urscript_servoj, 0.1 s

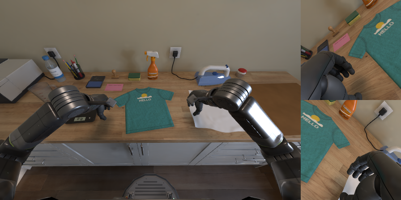R joints 35 43 -28 135 41 -103 43, 393 -200 1060, 0 0 -100, 99 12 0, 40, tips 15 20 124, 21 75 125, 4 75 125, -12 73 122, -28 76 109. L joints 38 47 -34 140 39 -106 58, 372 204 1058, 0 0 -100, -100 -3 0, 41, tips 15 -20 124, 21 -75 125, 4 -76 125, -12 -74 122, -28 -76 109. Torso joints 388. Base. Head 0 48. Camera 70 0 1479, 67 0 -74, 0 -100 0
servoj([0.6152, 0.7518, -0.4805, 2.3492, 0.7132, -1.7931, 0.7577]) # right
rq_move(149) # right
set_thumb([0.015, 0.020, 0.124]) # right
set_index([0.021, 0.075, 0.125]) # right
set_middle([0.004, 0.075, 0.125]) # right
set_ring([-0.012, 0.073, 0.122]) # right
set_little([-0.028, 0.076, 0.109]) # right
servoj([0.6663, 0.8236, -0.5983, 2.4373, 0.6801, -1.8487, 1.0066]) # left
rq_move(146) # left
set_thumb([0.015, -0.020, 0.124]) # left
set_index([0.021, -0.075, 0.125]) # left
set_middle([0.004, -0.076, 0.125]) # left
set_ring([-0.012, -0.074, 0.122]) # left
set_little([-0.028, -0.076, 0.109]) # left
set_torso([0.388])
set_base([0.000, 0.000, 0.0000])
set_head([-0.0014, 0.8356])

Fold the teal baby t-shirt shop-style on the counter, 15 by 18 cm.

servoj([0.6095, 0.6911, -0.5637, 2.3301, 0.6231, -1.7807, 0.7761]) # right
rq_move(164) # right
set_thumb([0.015, 0.023, 0.124]) # right
set_index([0.021, 0.071, 0.126]) # right
set_middle([0.004, 0.071, 0.125]) # right
set_ring([-0.012, 0.072, 0.122]) # right
set_little([-0.028, 0.073, 0.109]) # right
servoj([0.6616, 0.7383, -0.6970, 2.4311, 0.5577, -1.8944, 1.0682]) # left
rq_move(162) # left
set_thumb([0.015, -0.023, 0.124]) # left
set_index([0.021, -0.071, 0.126]) # left
set_middle([0.004, -0.072, 0.125]) # left
set_ring([-0.012, -0.071, 0.122]) # left
set_little([-0.028, -0.073, 0.109]) # left
set_base([0.000, 0.000, 0.0001])
set_head([-0.0044, 0.8336])
